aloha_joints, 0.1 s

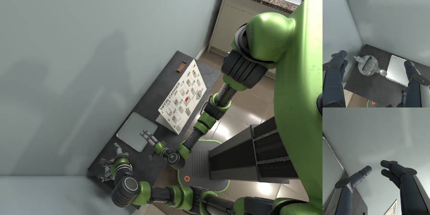R joints -53 -7 92 -57 -85 98, 468 -93 994, 78 -62 11, -14 0 99, 20, tips 0 -19 146, 12 18 147, -12 18 147. L joints -7 10 122 44 -93 86, 588 73 1152, 65 -16 -74, -24 -97 0, 126, tips 0 75 145, 12 -73 147, -12 -74 146. Torso joints 739. Base. Camera 316 123 1937, 6 -38 -92, -100 -5 -4
[-0.118, 0.169, 2.137, 0.775, -1.631, 1.504, 1.00, 0.000, 0.075, 0.145, 0.012, -0.073, 0.147, -0.012, -0.074, 0.146, -0.920, -0.114, 1.609, -0.989, -1.485, 1.715, 0.16, 0.000, -0.019, 0.146, 0.012, 0.018, 0.147, -0.012, 0.018, 0.147, 0.739, 0.000, 0.000, 0.000]

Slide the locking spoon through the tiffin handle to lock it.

done
